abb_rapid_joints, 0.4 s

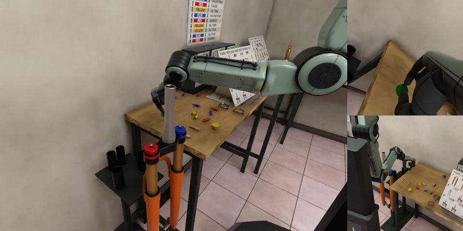R joints -6 7 84 -34 -68 36, 604 -55 265, -10 -24 -97, 87 -49 3, 10, tips 23 35 129, 24 75 132, 8 54 76, -14 52 68. Torso joints 819. Base. Camera 300 551 622, 35 -80 -48, -91 -42 3
MoveAbsJ [-5.7,7.4,84.3,-34.4,-68.1,36.3], vmax, fine, tool0;
g_MoveTo 10.3;
Set_thumb [22.6,34.9,129.1];
Set_index [24.1,74.9,131.5];
Set_middle [8.0,53.8,76.0];
Set_ring [-13.6,51.9,67.8];
Set_torso [819.2];
Set_base [0.0,0.0,0.0];

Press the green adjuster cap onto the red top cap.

MoveAbsJ [-14.5,11.2,89.1,-35.9,-80.3,38.4], vmax, fine, tool0;
g_MoveTo 0.0;
Set_thumb [23.4,44.9,124.7];
Set_index [25.8,64.3,126.6];
Set_middle [8.0,53.8,75.9];
Set_ring [-13.6,52.0,67.8];
